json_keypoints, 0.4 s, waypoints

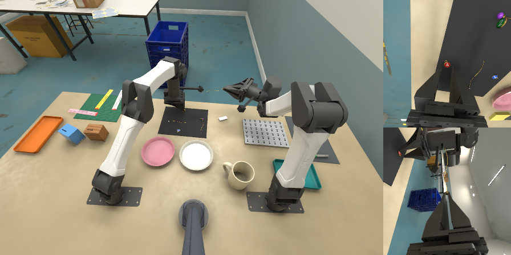R 498 -132 170, 55 84 1, -6 3 100, 6. L 513 70 25, -3 2 -100, -100 -1 3, 24. Camera -86 3 638, 61 2 -80, 4 -100 0
{"right": {"points": [432.5, -232.0, 169.2, 498.9, -131.9, 157.3, 497.4, -131.2, 183.5]}, "left": {"points": [517.3, 67.5, 145.0, 491.2, 69.6, 25.8, 535.2, 70.1, 24.3]}}

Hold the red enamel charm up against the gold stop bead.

{"right": {"points": [432.5, -232.0, 169.2, 498.8, -131.8, 158.9, 497.4, -131.2, 181.8]}, "left": {"points": [514.5, 70.9, 135.0, 491.9, 70.4, 15.2, 535.6, 71.0, 14.9]}}
